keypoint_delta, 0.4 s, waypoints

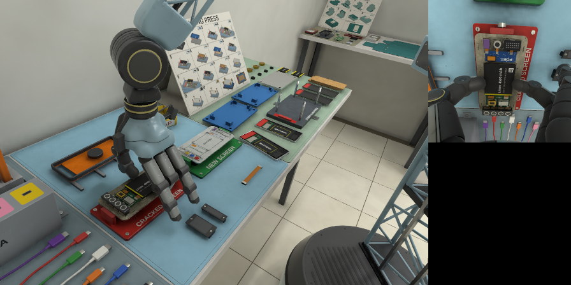R -109 444 479, 1 100 -1, 82 -1 -57, 46, tips 0 -37 159, 30 110 168, 0 32 160, -30 112 167. Camera 1285, 5 56 83, 100 -10 0

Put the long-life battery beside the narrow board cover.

R500490501513500490488500508t500503499i500489505m500495498r500490505
